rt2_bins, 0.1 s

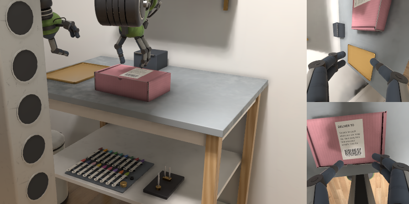R 424 -37 884, 8 0 -100, -4 -100 0, 68, tips 0 -43 145, 12 41 147, -12 41 147. L 366 190 931, 76 -4 -65, -65 3 -76, 58, tips 0 38 145, 12 -37 147, -12 -37 147. Base. Camera -609 -677 1170, 83 45 -34, 48 -88 2

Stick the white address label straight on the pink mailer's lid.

0 122 114 134 127 119 128 132 128 128 128 128 127 128 128 128 128 128 128 128 128 128 128 134 128 128 128 128 128 128 128 128 128 128 128 128
